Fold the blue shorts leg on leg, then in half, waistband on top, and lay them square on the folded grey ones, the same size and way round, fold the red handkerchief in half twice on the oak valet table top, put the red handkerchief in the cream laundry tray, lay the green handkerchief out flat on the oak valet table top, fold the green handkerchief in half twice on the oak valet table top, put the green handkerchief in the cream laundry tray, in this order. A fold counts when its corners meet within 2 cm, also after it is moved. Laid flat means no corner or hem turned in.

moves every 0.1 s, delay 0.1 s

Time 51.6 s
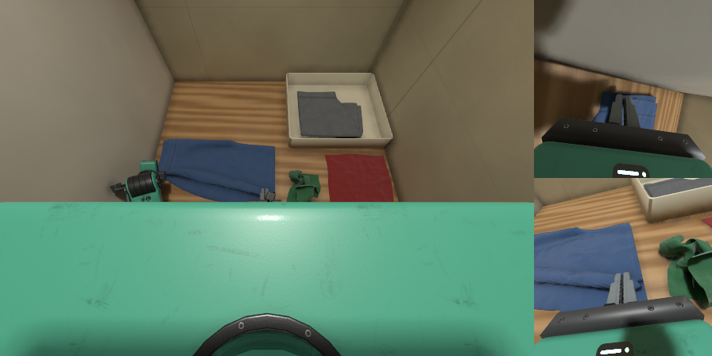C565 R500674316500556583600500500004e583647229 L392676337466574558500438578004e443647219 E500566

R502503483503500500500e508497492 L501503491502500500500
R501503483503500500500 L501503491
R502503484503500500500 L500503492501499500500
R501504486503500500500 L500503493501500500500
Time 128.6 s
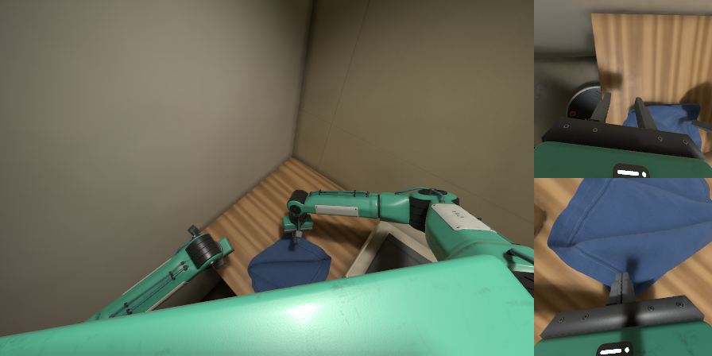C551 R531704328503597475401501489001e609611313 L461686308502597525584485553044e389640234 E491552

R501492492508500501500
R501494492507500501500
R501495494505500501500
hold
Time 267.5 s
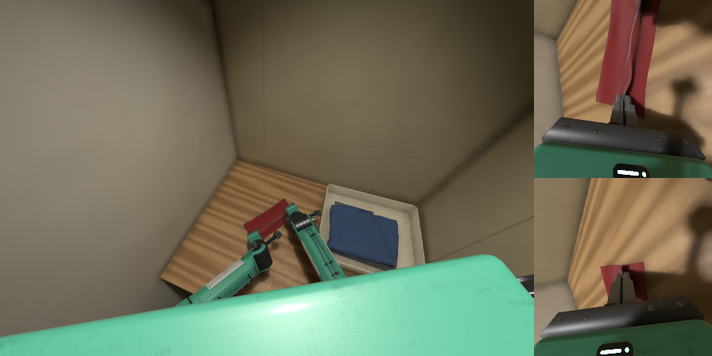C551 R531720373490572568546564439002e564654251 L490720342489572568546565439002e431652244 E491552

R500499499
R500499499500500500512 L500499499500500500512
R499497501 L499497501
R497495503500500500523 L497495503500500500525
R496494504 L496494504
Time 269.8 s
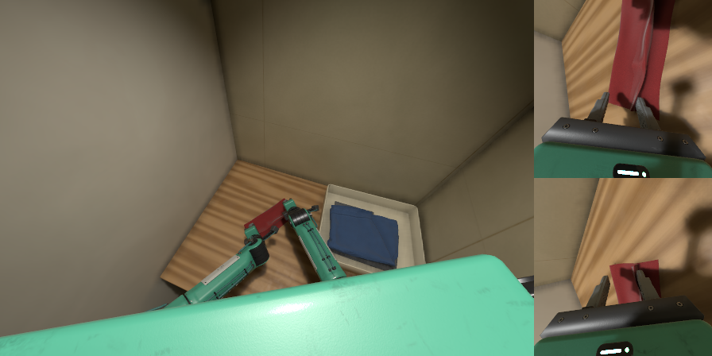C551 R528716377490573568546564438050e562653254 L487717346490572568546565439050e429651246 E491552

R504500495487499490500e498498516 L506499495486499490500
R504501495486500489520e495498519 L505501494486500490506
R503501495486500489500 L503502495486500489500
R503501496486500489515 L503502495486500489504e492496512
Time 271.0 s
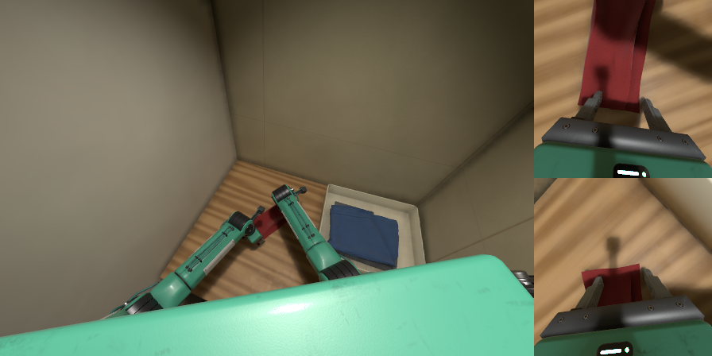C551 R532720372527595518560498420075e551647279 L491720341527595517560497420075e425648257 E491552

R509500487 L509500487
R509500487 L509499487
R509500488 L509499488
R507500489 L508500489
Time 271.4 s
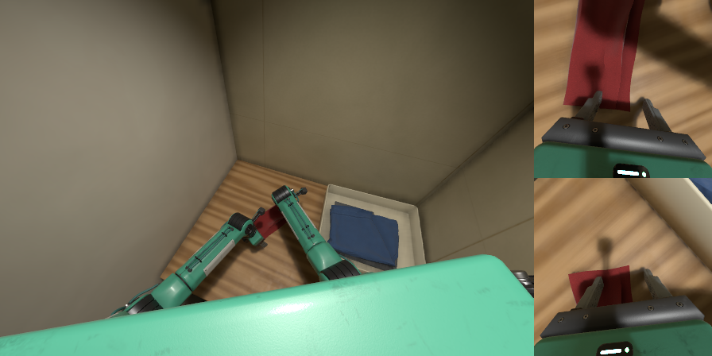C551 R535721368531594514560492420075e552648277 L494721337530594513560492420075e425648255 E491552

R504500493 L504500493
hold
L500499499
hold
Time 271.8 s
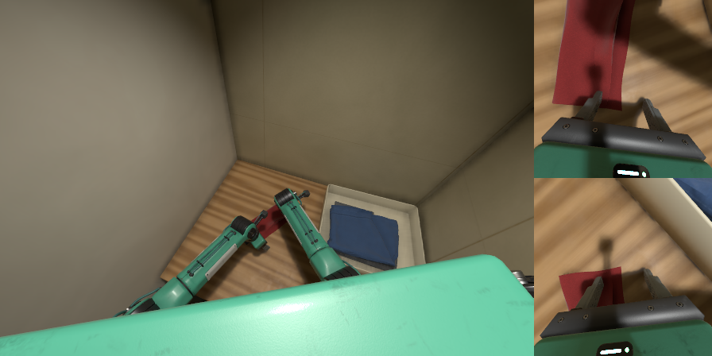C551 R537721365531594514560492420075e554649274 L496721334530594513560492420075e426649254 E491552

hold
R500499500 L499500500
R499499501 L499500501501501500500
L499500502
R500500500
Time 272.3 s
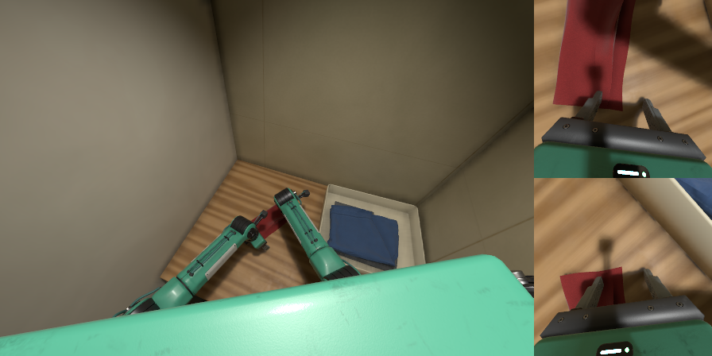C551 R537721366531594514560492420075e554649274 L496721335530594513559492420075e426649254 E491552

L500500499
hold
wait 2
R499500499
R499500499499500500500 L499500500
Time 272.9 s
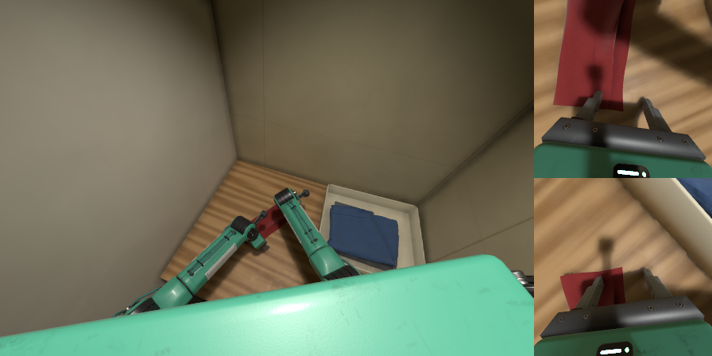C551 R537721366531594514560492420075e554649274 L496721335530594514559492420075e426649254 E491552

R499500499
R500500500 L499500500
R500500500
R500500499 L500500499
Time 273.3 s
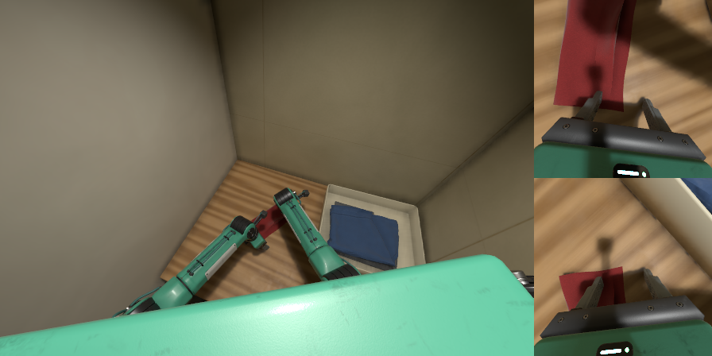C551 R537722366531594513560491420075e554649275 L495722335530594514559492420075e426649254 E491552

R500499499 L500499499
hold
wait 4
L500499499499499500500
R500500499501500500500
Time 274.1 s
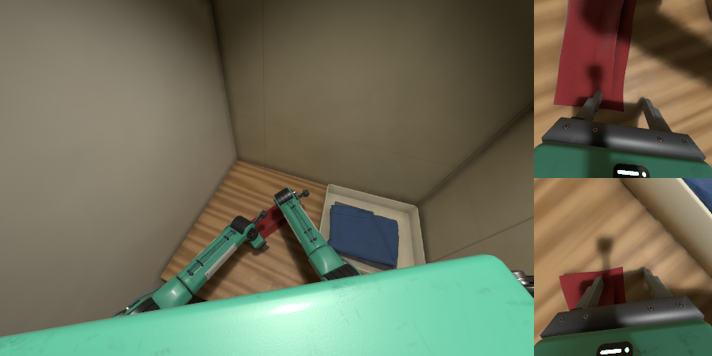C551 R537722366531594513560491420075e553649275 L495722335530594514559492420075e426649254 E491552

R501500497 L502500498
R503500495 L503500495
R504500494 L504499493
R504500493 L504500493
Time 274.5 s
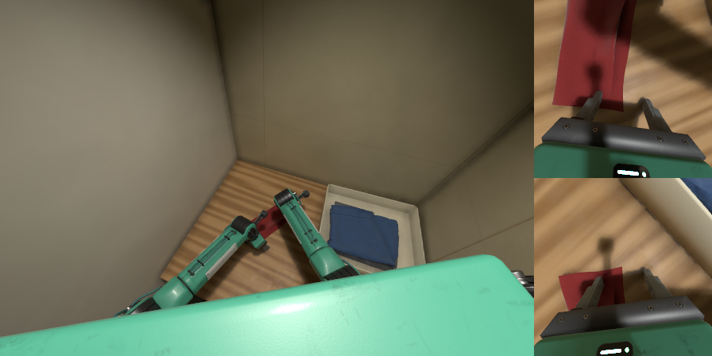C551 R537722365530594514560492420075e554649273 L496722334530594513560492420075e427649253 E491552

R504500493 L504500493
R505499494 L504499493
R505500494 L504500494
R504500495 L504500495
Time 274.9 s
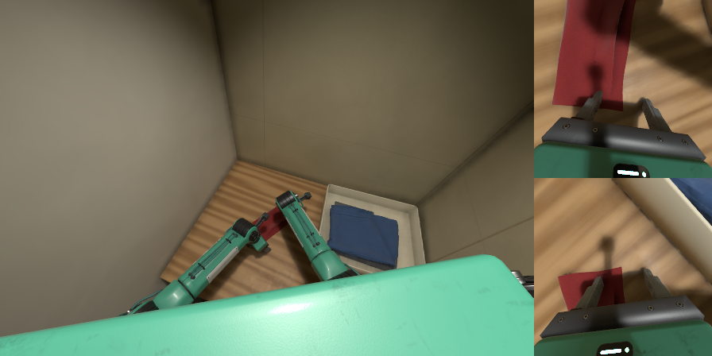C551 R539722363530594514560492420075e555650271 L498722332530594513560492420075e427650252 E491552

hold
R501500498
hold
hold
R500494499500500501500 L500494500
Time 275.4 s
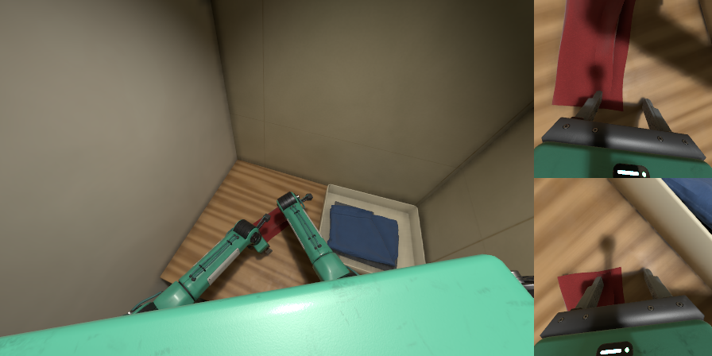C551 R540722362530594514560493420075e556650270 L499722331530594513560492420075e427650252 E491552

R499488500499500502500 L499489501500500502500
R496485504499500504500 L496487505500501504500
R492486508498500506492 L494487510499501506493
R487489513498500506500 L491490516498501506500
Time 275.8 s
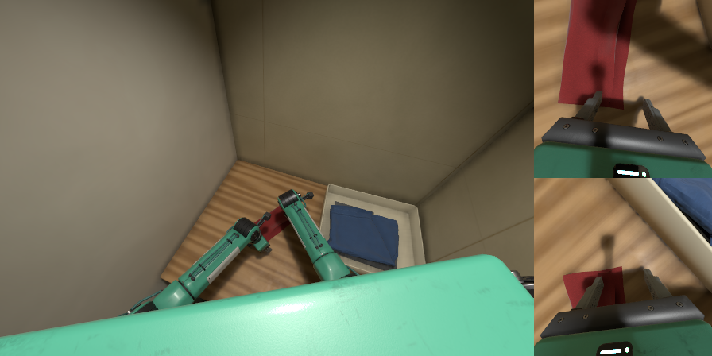C551 R539719362527595513560494420075e556651270 L498719332527595513560494420075e427649253 E491552

R483493517498501506492 L490494520498500505492
R482497518498501505500 L488497522498500505500
R481497518498500505493 L487498521498500505493
R483498518498500505500 L486499520498500505500
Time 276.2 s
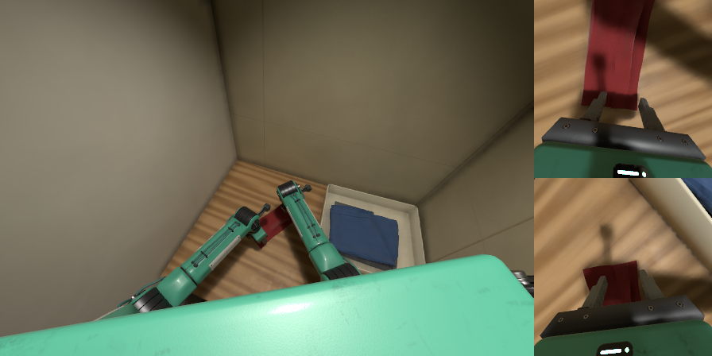C551 R533716369519598510560496420060e552648277 L494716340520598510560496420060e428647261 E491552

R484499518498500505493 L486500520498500505493
R485502519498500504500 L485501520497500505500
R486504519498500504500 L486504519497500504500
R489507515498500503500 L488508515498500503500
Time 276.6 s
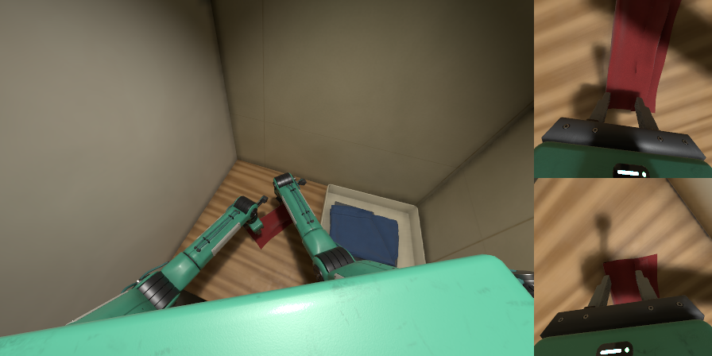C551 R525717378512599506560497420046e546642290 L487717350512599506560497420046e431642272 E491552

R492510510499500502500 L491511510
R496511504 L495511504500500501500
R498508501 L498509501
R499504500 L500505500
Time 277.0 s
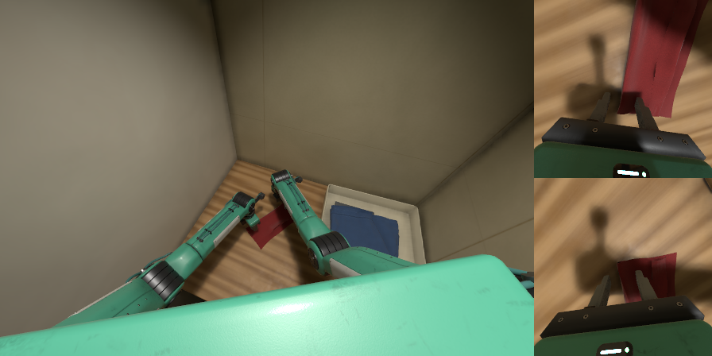C551 R522721382510599504560498420046e544638295 L484721354510599504560497420046e433641274 E491552

R500501499
hold
hold
R500501500 L499500498
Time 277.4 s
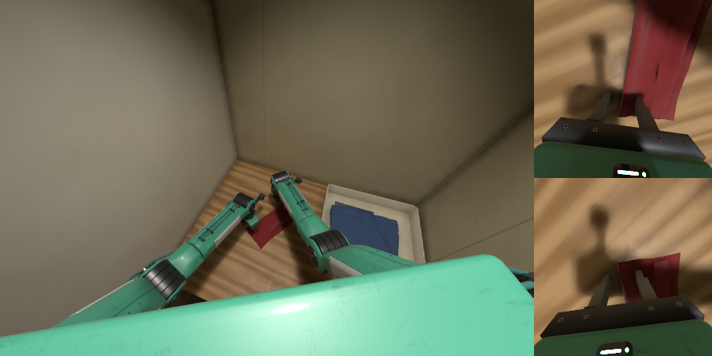C551 R522722382510599504560498420046e544638296 L484722354510599504560497420046e433641275 E491552

R500503500 L499502498501500501500
R500503500 L499503499
R500501499500500501494 L500502499500500500494
R501500498 L501500498
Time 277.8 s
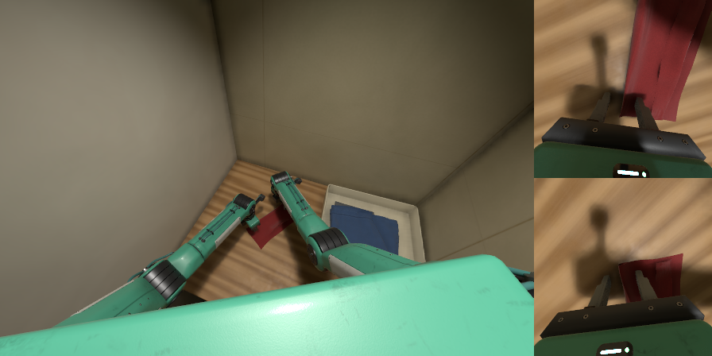C551 R522724382509599504560498420046e544637297 L484723354509599505560499420046e433641274 E491552

R502500496500500500493 L502500496500500500493
R502499496 L502500496
R502499496499500499494 L502500496499500499494
R503499496 L502500496
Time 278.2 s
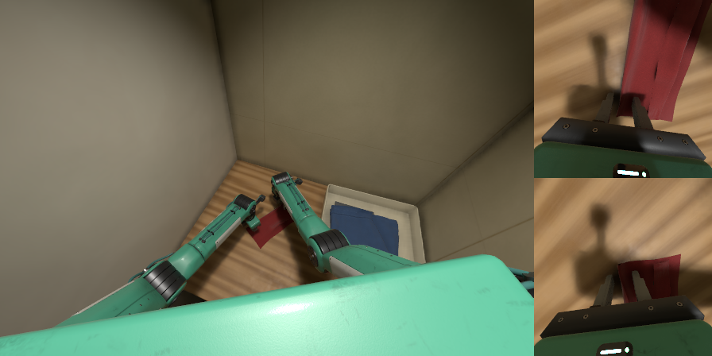C551 R522724382509599504560497420028e544638296 L484723353510599504560497420028e433641274 E491552

R503499496500500500494 L502500496500500500494
R502499495 L502500496
R502499495 L502500496
hold
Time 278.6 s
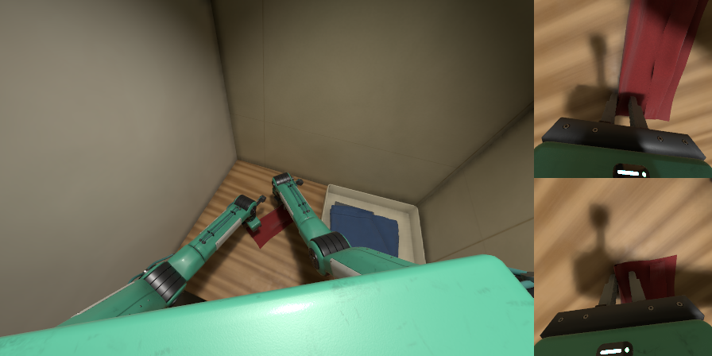C551 R523724380509599504560497420022e545639295 L485723352510599504560497420022e434641274 E491552

hold
L500500499
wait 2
R500500499501500500500 L500500498501501501500
R500500499502501501495 L501500498502501501494
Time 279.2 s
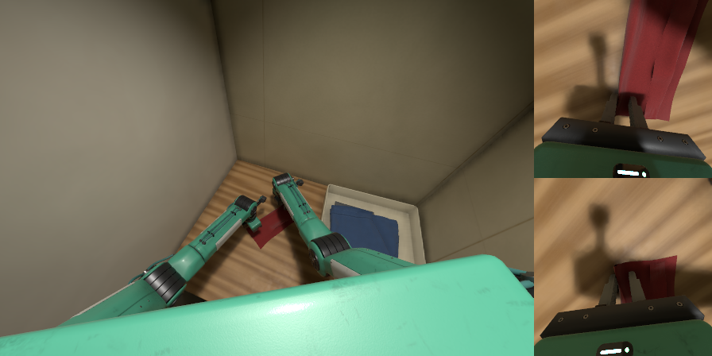C551 R524724380509599504560497420022e545639294 L485723352510599504560497420022e434642273 E491552

R501500498 L501500498
R502500497501500501493 L501500498501500501495
R502500496 L501501497
R502500496500500500495 L502500496500500500494
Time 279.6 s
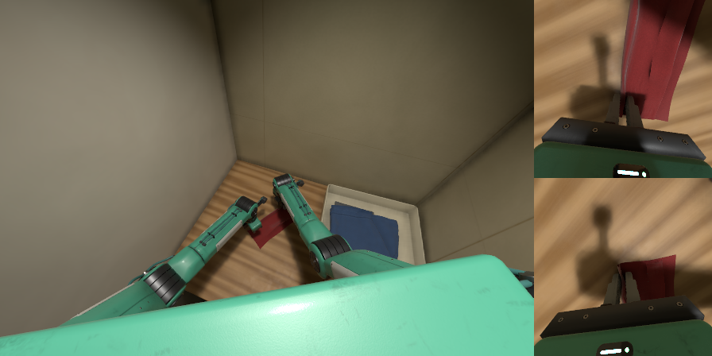C551 R524724380508600505560499420011e546640293 L486723351508599506559499420012e433642273 E491552

R502500496500500500495 L502500496500500500494
R503500497501500500495 L502501496500500500495
R503500497 L502500497
R502500497 L501500497
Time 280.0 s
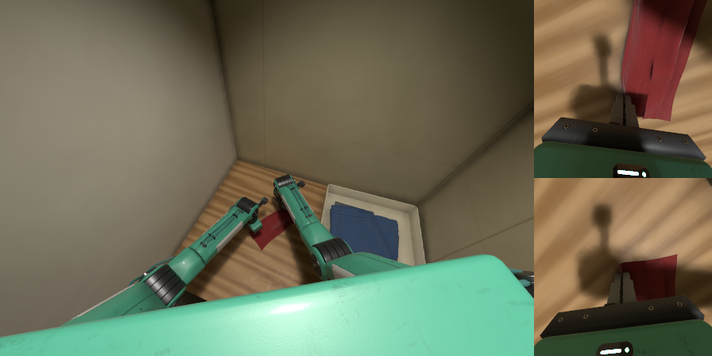C551 R525724379508599506560500420002e547641291 L487723350508599506559500419002e434642272 E491552

L501500498
R501500498
hold
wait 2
R501494498 L501495498
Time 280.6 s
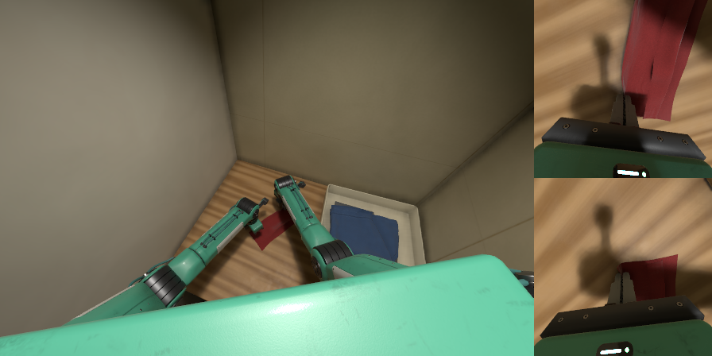C551 R525724378508599506560500420002e547642290 L487723350508600506559500419002e434642272 E491552

R501488497 L502490497501499500500
R501481496 L503483497502499501500
R502477494501500501500 L504479496
R503476493 L505476495502500501500
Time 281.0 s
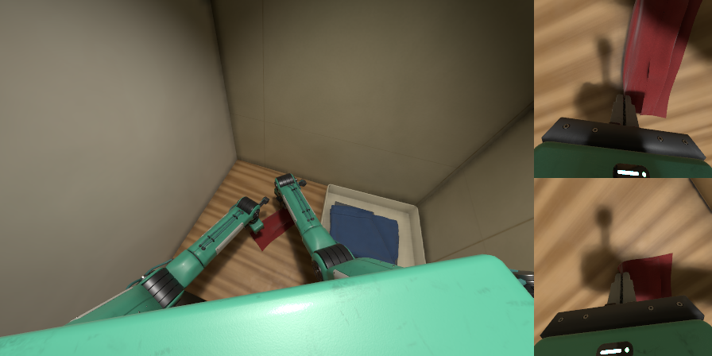C551 R525718377508599507560501420002e547643287 L488719349507599507560501420002e432643270 E491552

R505477492502500501500e509506489 L505476493502500502500
R505477491502500502500 L505476492502500502500
R506477490502500502500 L506476491502500502500
R506477490502500502500 L508477490502500502500
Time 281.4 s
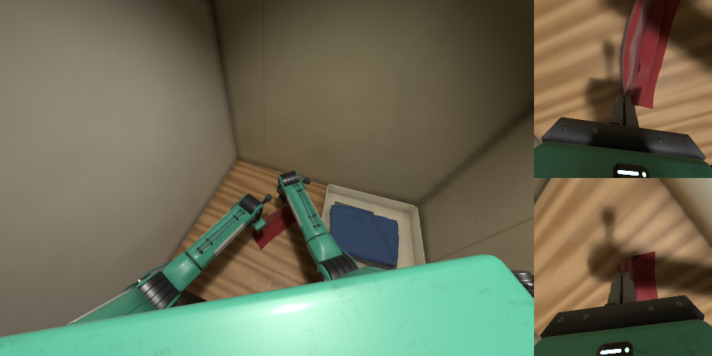C551 R528708374505599510559505420002e551647280 L490708346505599510560505420002e430644268 E491552

R507477490502499501500 L508478489502500502500
R508478488502500501500 L508478488502500501500
R509479487502500502500 L508479487502500501500
R509480486502500502500 L510480486503500502500
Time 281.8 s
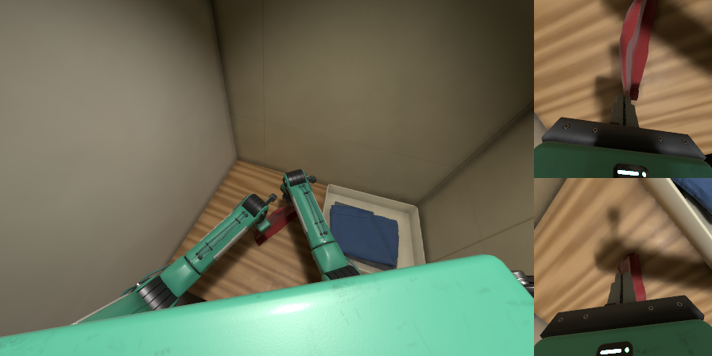C551 R531699369503599513560509420002e554649273 L494699341503599513560509420002e429645265 E491552

R510482486502500502500 L511481485503500502500
R509484486503500502500 L510484486502500502500
R508487487 L508487488502500502500
R507490489502500501500 L507490490
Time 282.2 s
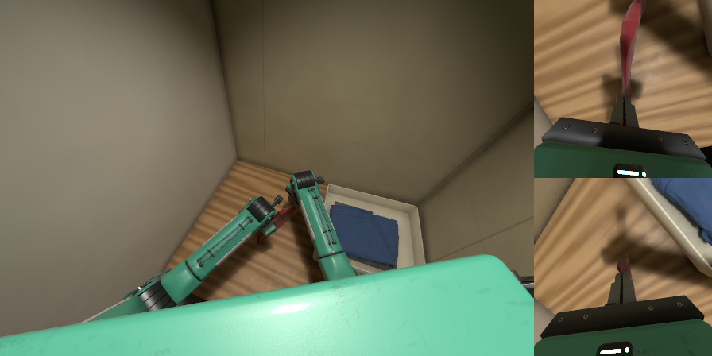C551 R535692364500599516559513421002e556651268 L497693337500599517560513421002e430646264 E491552

R505493493 L505493492501500501500
R503497495 L503496495
hold
R500499499
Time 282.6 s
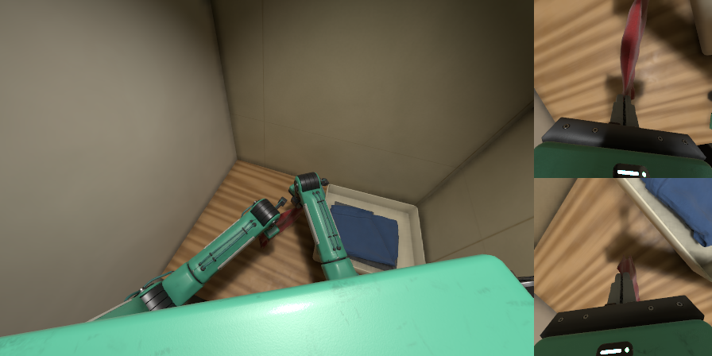C551 R536690362500599517559514421002e558652264 L499690334499598518559515421002e431646263 E491552

hold
hold
hold
L500499499501500500500
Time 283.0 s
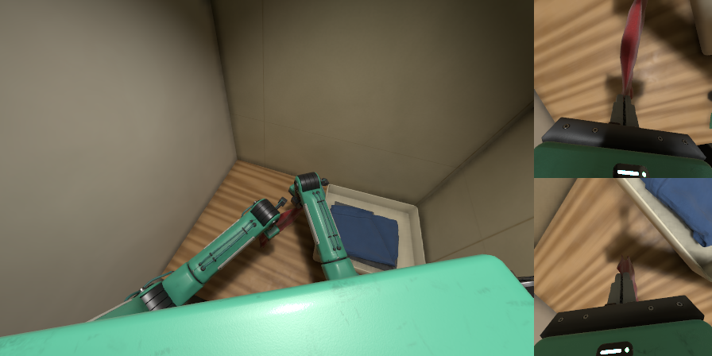C551 R537690362500599517559514421002e558652264 L499690334499598518559515421002e431646263 E491552

hold
hold
hold
hold
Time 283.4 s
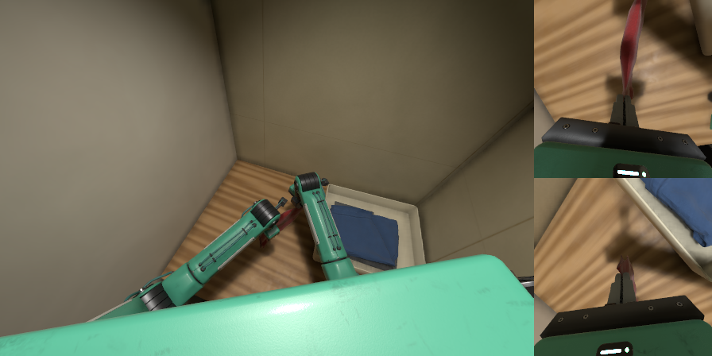C551 R537690362500599517559514421002e558652264 L499690334499598518559515421002e431646263 E491552

hold
hold
hold
hold
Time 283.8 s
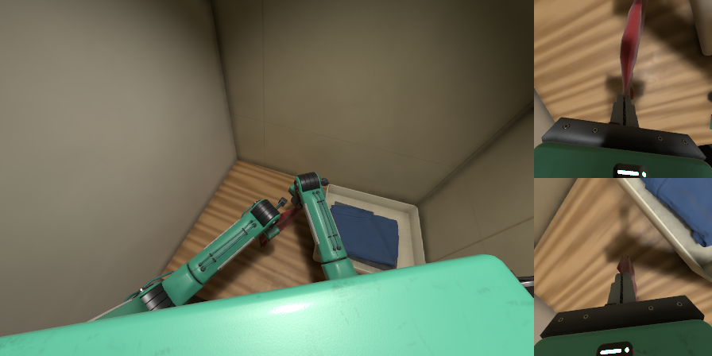C551 R537690362500599517559514421002e558652264 L499690334499598518559515421002e431646263 E491552

hold
R499499499 L499500499
R498502501 L498503501
R496506504 L496507504499500499500
R494510506499500499500 L494510507498500499500
R493512508 L493512509498500498500
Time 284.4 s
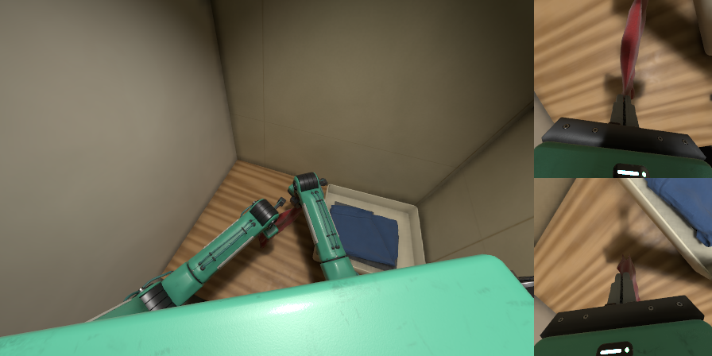C551 R535692364500599517559514421002e557652265 L498693335500599517559514421002e430646263 E491552

R492513509498500499500 L492513510498500498500
R491513510498500498500 L491513510498500498500
R491512511498500498500 L491512511498500498500
R491512511498500498500 L491513511498500498500
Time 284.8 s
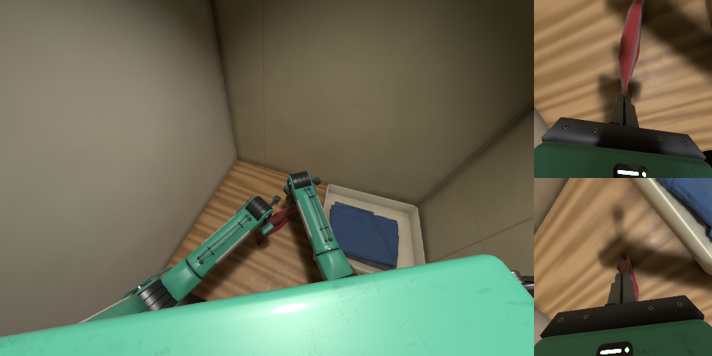C551 R532698368502599514560510420002e555650270 L495698340502599514560510420002e430646265 E491552

R491513511498500498500 L491513511498500498500
R491513511498500498500 L491513511498500498500
R492513511498500499500 L491513511498500498500
R492512511498500499500 L491513510498500498500
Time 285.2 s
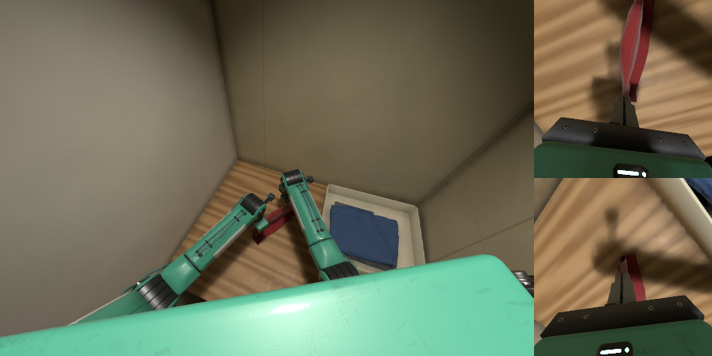C551 R528705373505599510560505420002e551647279 L491705345505599510560505420002e430644268 E491552

R491512511498500498500 L491513510498500499500
R491512511498500498500 L491513511498500499500
R491512511 L491512512498500498500
R492512511499500499500 L490512511
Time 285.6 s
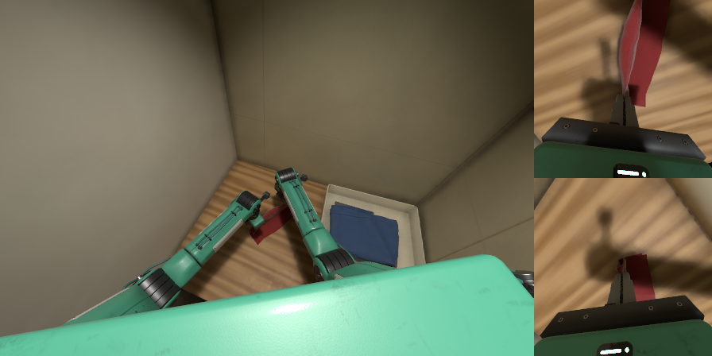C551 R524711378507600507560501420002e547643287 L487711350508599507560501420002e430643271 E491552

R492512511498500498500 L491513510499500499500
R492512511498500498500 L491513510498500498500
R492512512498500499500 L491512512498500498500
R492512511498500499500 L490512511498500498500
